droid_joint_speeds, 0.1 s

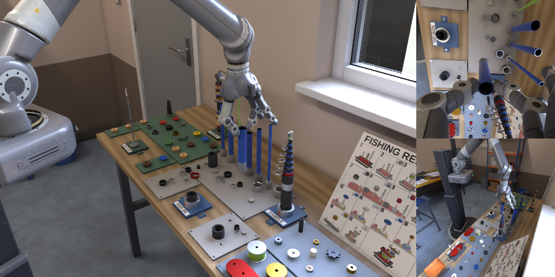R joints 0 44 -38 99 22 54 -51, 578 -272 263, 6 -2 -100, 95 -31 6, 20, tips 0 -22 175, 30 99 175, 0 21 177, -30 102 174. Torso joints 894. Base. Camera -266 -850 763, 68 57 -46, 63 -78 -4

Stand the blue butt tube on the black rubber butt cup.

[-0.52, -0.30, -0.24, 0.80, 0.32, -0.43, 0.79, 0.96, 0.000, 0.000, 0.000, 0.000, 0.000, 0.000, 0.000, 0.000, 0.000, 0.000, 0.000, 0.000, 0.000, 0.000, 0.000, 0.00]
